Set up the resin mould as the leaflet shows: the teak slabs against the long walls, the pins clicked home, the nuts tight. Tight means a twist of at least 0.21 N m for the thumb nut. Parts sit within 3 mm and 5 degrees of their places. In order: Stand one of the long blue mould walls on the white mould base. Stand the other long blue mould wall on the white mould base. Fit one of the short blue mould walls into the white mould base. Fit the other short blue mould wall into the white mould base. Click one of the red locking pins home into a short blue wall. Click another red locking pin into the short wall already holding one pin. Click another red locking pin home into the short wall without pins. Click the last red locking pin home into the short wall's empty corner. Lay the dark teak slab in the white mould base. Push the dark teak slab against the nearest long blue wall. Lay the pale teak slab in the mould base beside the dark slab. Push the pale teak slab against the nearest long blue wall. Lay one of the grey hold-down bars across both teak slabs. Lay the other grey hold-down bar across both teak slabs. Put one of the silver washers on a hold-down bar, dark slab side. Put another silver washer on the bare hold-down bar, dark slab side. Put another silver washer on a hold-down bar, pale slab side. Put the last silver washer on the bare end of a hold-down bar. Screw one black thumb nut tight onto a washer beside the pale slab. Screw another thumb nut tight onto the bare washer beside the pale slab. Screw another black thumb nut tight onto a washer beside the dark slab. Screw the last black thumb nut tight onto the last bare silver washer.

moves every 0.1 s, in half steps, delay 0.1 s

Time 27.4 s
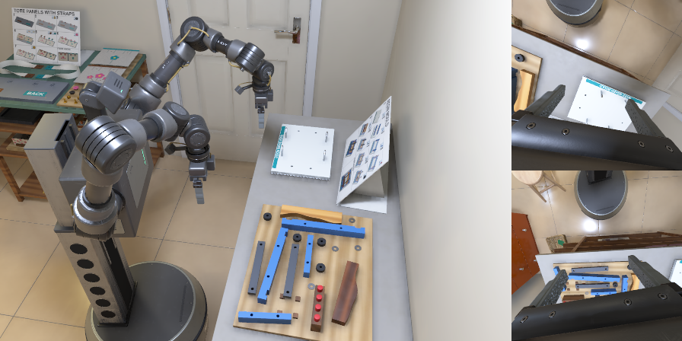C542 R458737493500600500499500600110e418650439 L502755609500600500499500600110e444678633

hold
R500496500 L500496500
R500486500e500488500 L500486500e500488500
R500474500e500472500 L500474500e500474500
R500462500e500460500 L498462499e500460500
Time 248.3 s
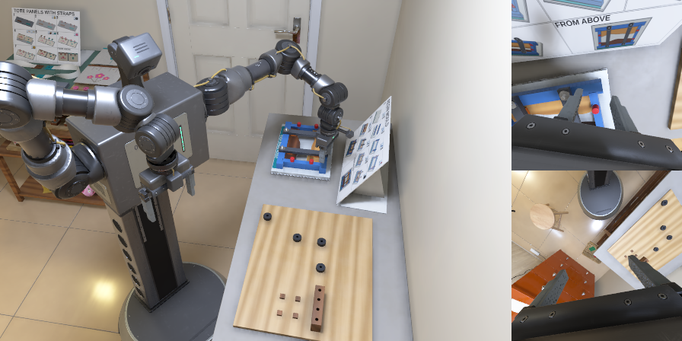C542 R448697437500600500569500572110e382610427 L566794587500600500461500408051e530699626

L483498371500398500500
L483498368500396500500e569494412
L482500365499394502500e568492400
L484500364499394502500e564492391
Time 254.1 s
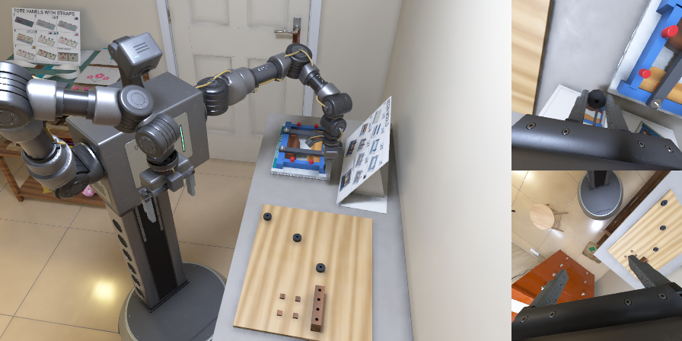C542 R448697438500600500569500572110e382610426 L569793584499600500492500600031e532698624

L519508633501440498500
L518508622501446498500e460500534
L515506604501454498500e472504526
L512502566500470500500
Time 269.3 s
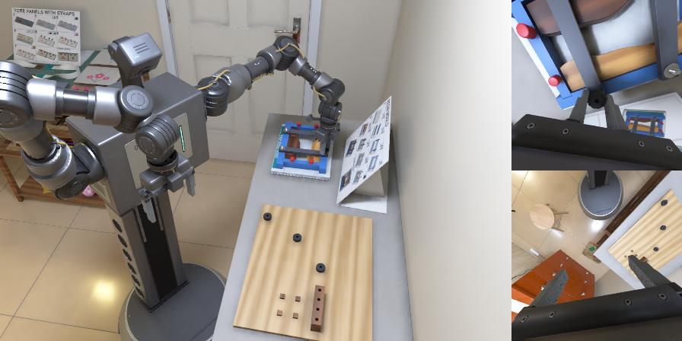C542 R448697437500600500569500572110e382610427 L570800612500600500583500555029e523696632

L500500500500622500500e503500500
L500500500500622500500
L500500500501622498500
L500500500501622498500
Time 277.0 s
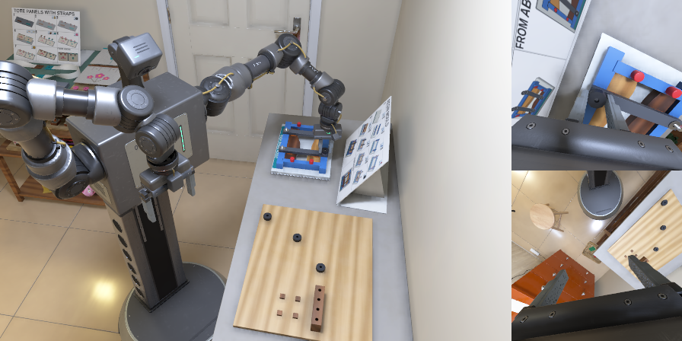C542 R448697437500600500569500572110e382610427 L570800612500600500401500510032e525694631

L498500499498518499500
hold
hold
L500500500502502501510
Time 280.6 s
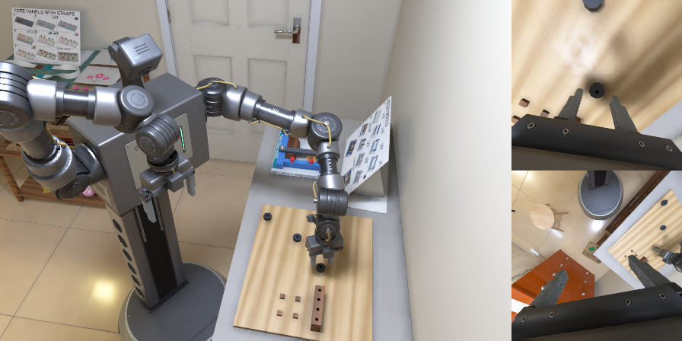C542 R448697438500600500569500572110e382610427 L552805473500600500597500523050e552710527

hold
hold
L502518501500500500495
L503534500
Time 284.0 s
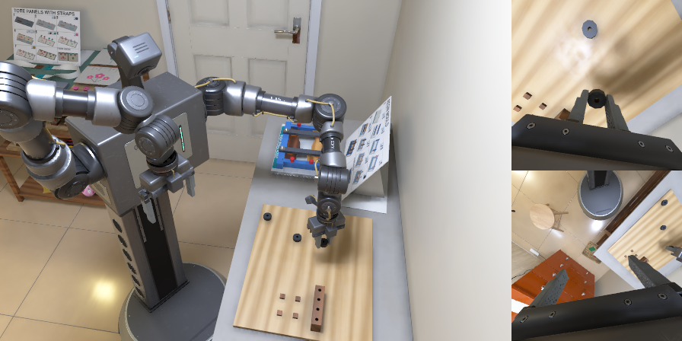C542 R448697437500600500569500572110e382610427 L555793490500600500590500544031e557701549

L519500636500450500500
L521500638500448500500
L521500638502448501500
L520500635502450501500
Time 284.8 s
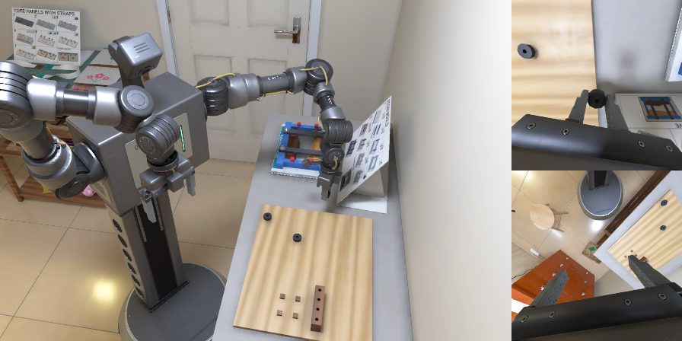C542 R448697437500600500569500572110e382610427 L563793547500600499536501593031e546700604

L520498635502450501500
L521500638500448500500
L519502636500448500500
L521500638501450498500
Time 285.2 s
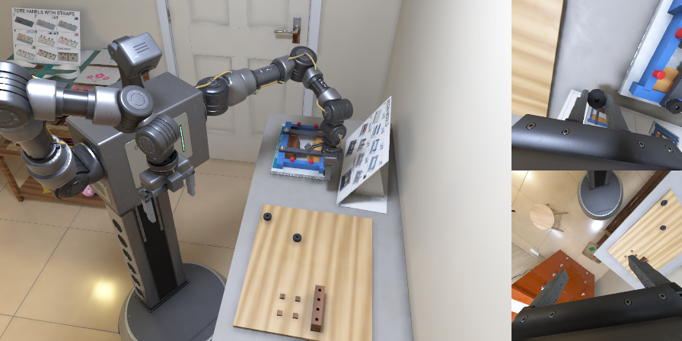C542 R448697437500600500569500572110e382610427 L567793576499600499500501600031e533699622

L521498638501450498500e444498555
L520498635501448498500e446502546
L520500635500448500500
L520502635500450500500
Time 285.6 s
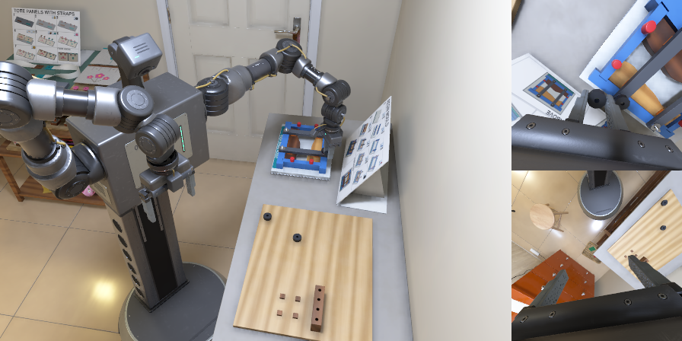C542 R448697437500600500569500572110e382610427 L571793604500600499463501593031e523698632

L521504638502450501500
L520506635503450500500
L520506623501454498500
L517506608501458498500
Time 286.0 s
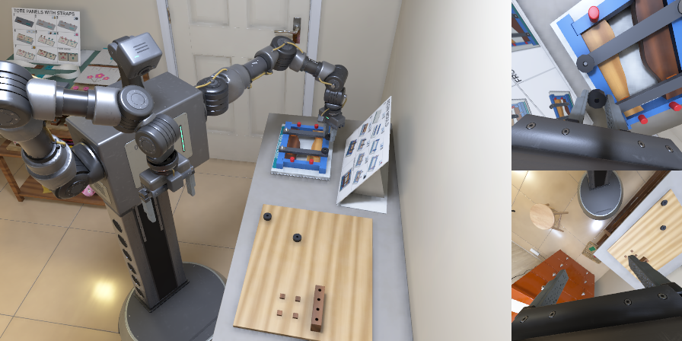C542 R448697438500600500569500572110e382610427 L576794633499600499432500574031e521698634

L514502576503470500500
L509500545503482500500
L503500518
hold
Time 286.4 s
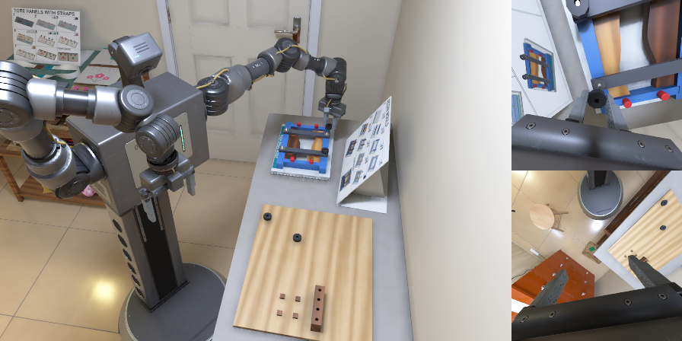C542 R448697438500600500569500572110e382610427 L578794647500600500419500559031e524698631

hold
hold
L501500498
hold
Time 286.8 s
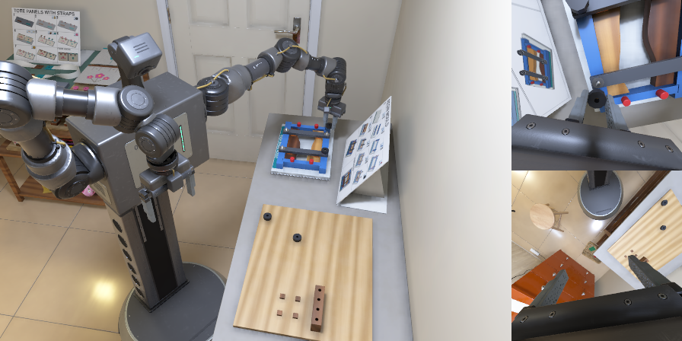C542 R448697438500600500569500572110e382610427 L578794648500600500419500559031e524698631

L498502496
L492504491
L489508485
L489510485
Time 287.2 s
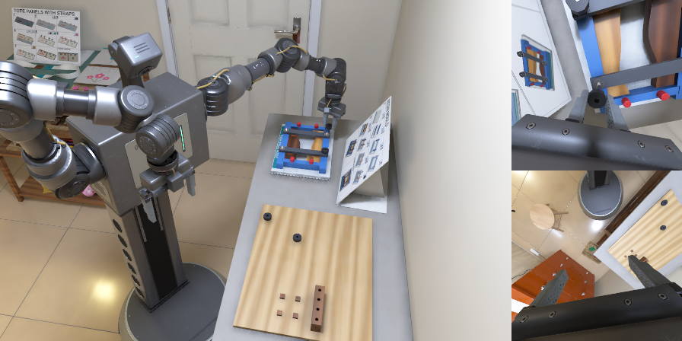C542 R448697437500600500569500572110e382610427 L577795646500600500420500559031e523698632

L491510489
L494510495
L498510499
L501510498
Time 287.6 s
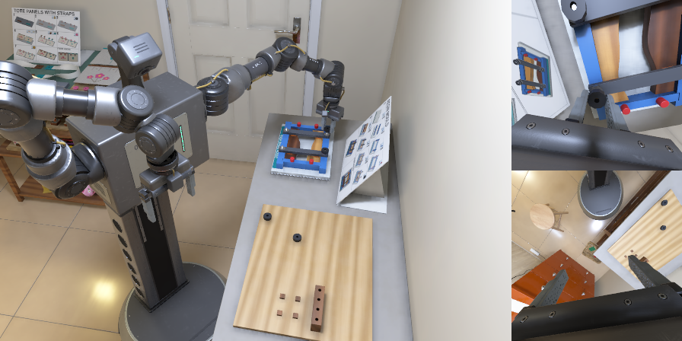C542 R448697437500600500569500572110e382610427 L575798645500600500420500559031e522699633

L500508500
hold
hold
hold
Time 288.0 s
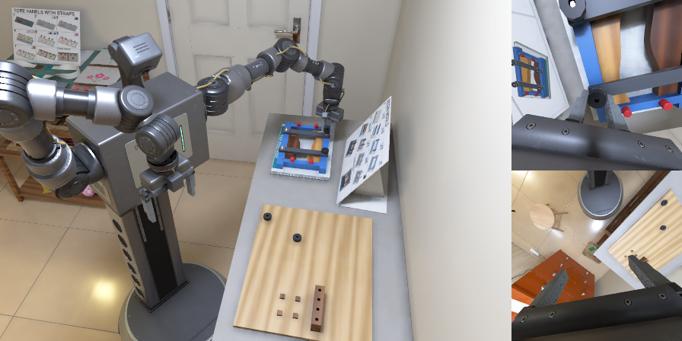C542 R448697437500600500569500572110e382610427 L576799644500600500420500559031e523699632

L500504500
L500508500500502500500
L500508500500520500500
L500504500500544500500
L501504498500578500500e500502497
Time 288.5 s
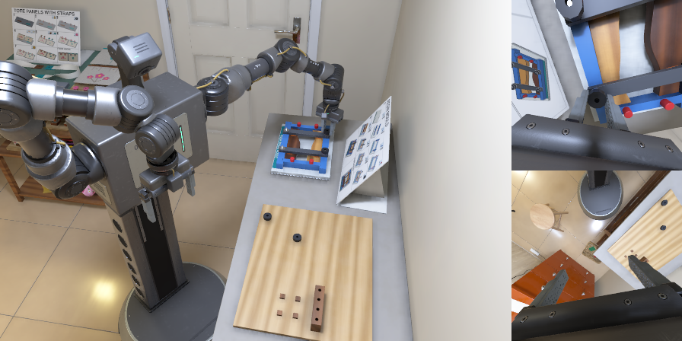C542 R448697437500600500569500572110e382610427 L575800644500600500426500567031e524699632

L501504498500606500500
L501504498498620499500
L500504500500622500500
L500504500500622500500
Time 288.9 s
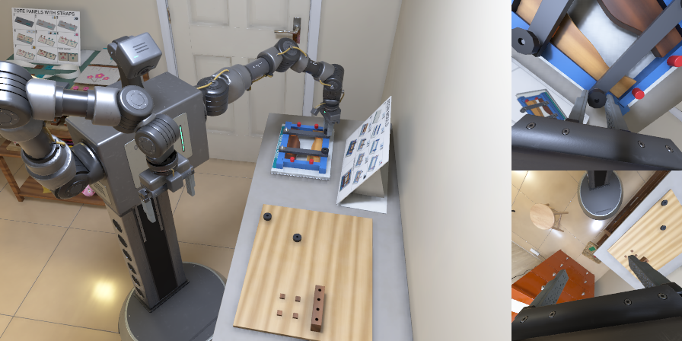C542 R448697437500600500569500572110e382610427 L576800644500600500490500600031e524698632

L500504500500624500500
L500504500500624500500
L500504500500624500500
L500504500500622500500
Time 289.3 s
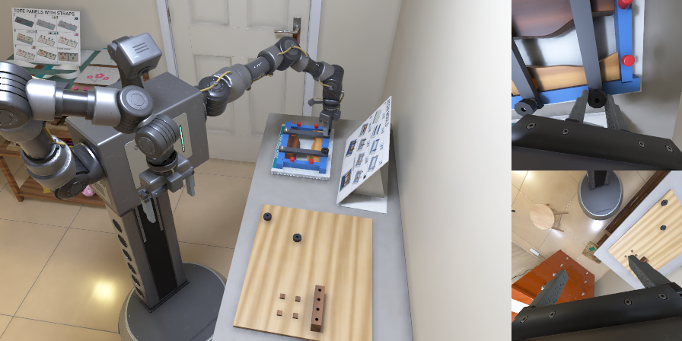C542 R448697437500600500569500572110e382610427 L575800644500600500570500571031e524696631

L500504500500624500500e501502498
L500504500500624500500
L500504500500624500500
L502504501500624500500
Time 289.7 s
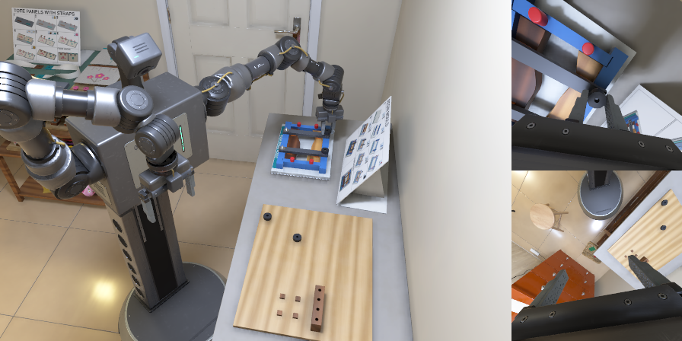C542 R448697437500600500569500572110e382610427 L575800644500600500600500491031e525695631

L502504501500624500500
L502504501500624500500
L502504501500624500500
L502504501498624499500
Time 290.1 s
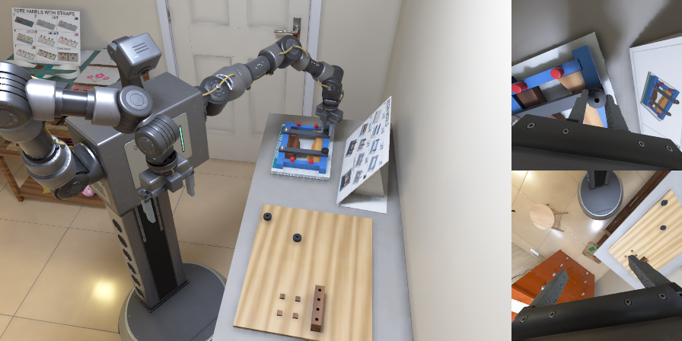C542 R448697437500600500569500572110e382610427 L575800644500600500556500417031e525694630

L502504501500622500500
L502504501500622500500
L502502501498622499500e500500500
L502502501498624499500
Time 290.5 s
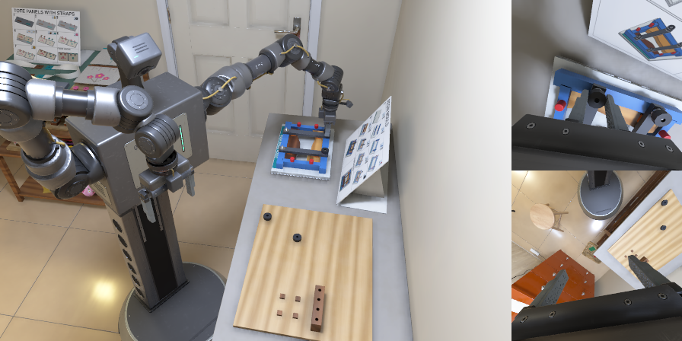C542 R448697437500600500569500572110e382610427 L575800644500600500473500404031e526693630

L503502500500622500500
L503502500500618500500
L503502500500606500500
L503502500500566500500
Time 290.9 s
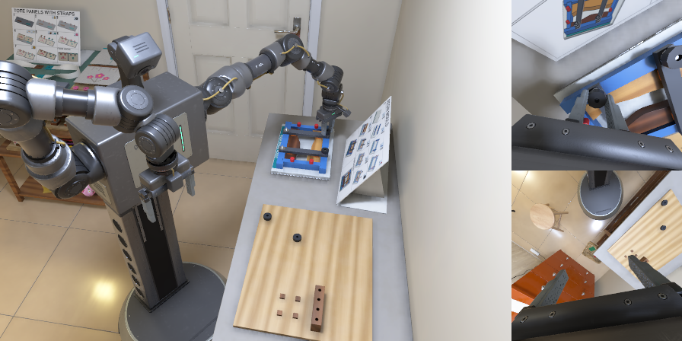C542 R448697437500600500569500572110e382610427 L575800645500600500409500458031e527692629

L501502498500526500510
hold
hold
L500502500
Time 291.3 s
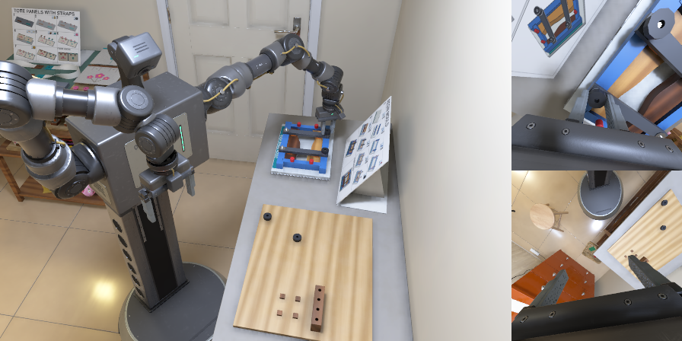C542 R448697438500600500569500572110e382610427 L575800644500600500403500477041e527692629

L499500502500492500500
L499498502500460500500
L500498500500424500500
L500500500500398500500
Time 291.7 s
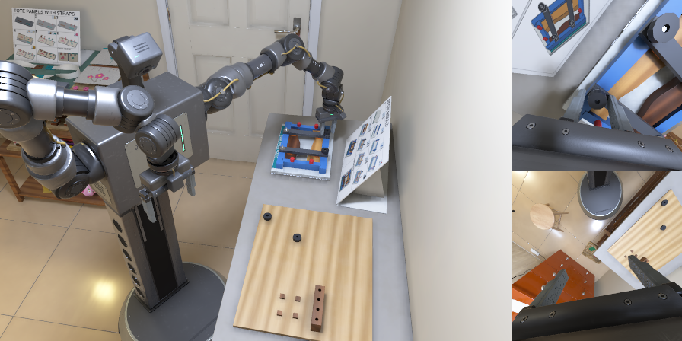C542 R448697437500600500569500572110e382610427 L575800645500600500409500459041e527692629

L501500498500384500500
L500500500500380500500
L498500499500380500500e495508509
L497500500500378500500
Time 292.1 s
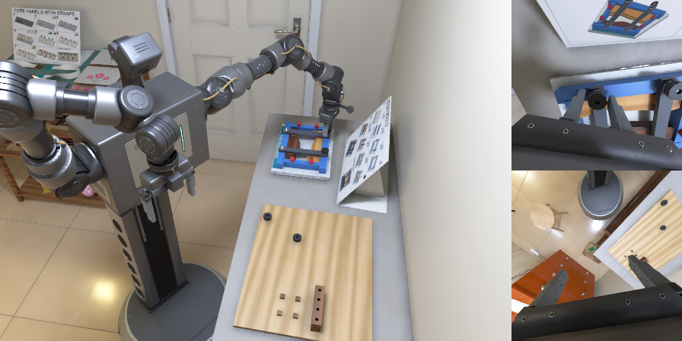C542 R448697437500600500569500572110e382610427 L575801644500600500480500402041e526693630

L500498500500378500500
L499500502500378500500
L501500498500378500500
L501500498500378500500
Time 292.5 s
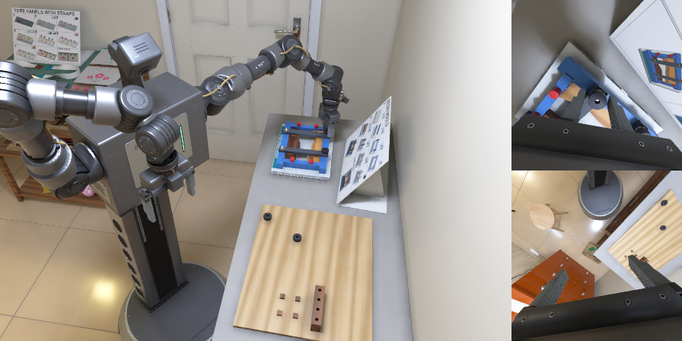C542 R448697437500600500569500572110e382610427 L575801644500600500553499415041e525694630

L501498498500380500500
L499500502502380501500
L499500502502380501500e499512504
L501500498500378500500
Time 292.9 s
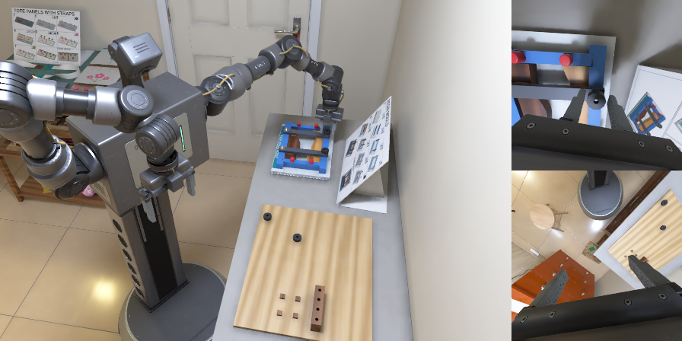C542 R448697437500600500569500572110e382610427 L575801645500600500599500487041e525696631

L498498499500378500500
L497498500500378500500
L498500499500380500500
L500500500500382500500
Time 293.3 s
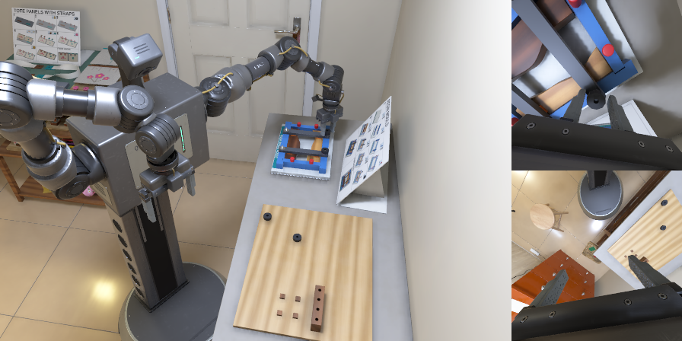C542 R448697438500600500569500572110e382610427 L575800644500600500573500568041e524697631

L501500498500388500500
L500500500500426500500
L500500500498468499478
hold
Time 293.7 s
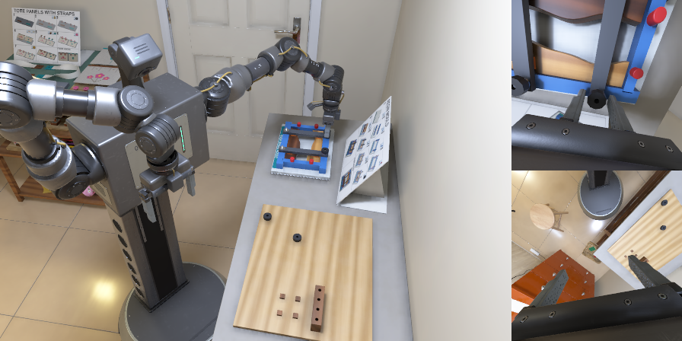C542 R448697437500600500569500572110e382610427 L576801644500600500517500599041e524697632

hold
hold
hold
hold
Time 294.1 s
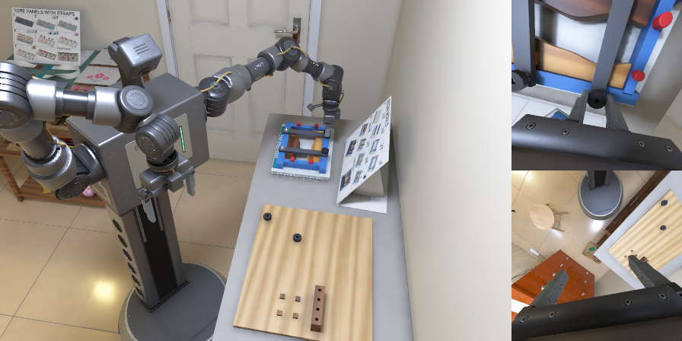C542 R448697437500600500569500572110e382610427 L576801644501600500516500599030e524697632

L499500502500506500500
L499500502502538501500
L499500502502576501500
L499498502500602500500e501498498
